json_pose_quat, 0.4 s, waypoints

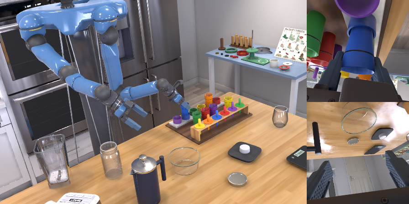R 603 390 287, 13 73 -67, -95 27 12, 94. L 149 626 110, -24 57 -78, -92 -38 0, 51. Base. Camera 1955 546 1049, -89 -6 -44, -1 99 -11
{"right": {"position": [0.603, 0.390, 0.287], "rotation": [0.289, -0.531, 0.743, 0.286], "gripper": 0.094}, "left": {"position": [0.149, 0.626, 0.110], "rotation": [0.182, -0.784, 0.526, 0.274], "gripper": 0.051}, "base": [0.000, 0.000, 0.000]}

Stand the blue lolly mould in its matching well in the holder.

{"left": {"position": [0.150, 0.625, 0.099], "rotation": [0.180, -0.786, 0.527, 0.269], "gripper": 0.068}}
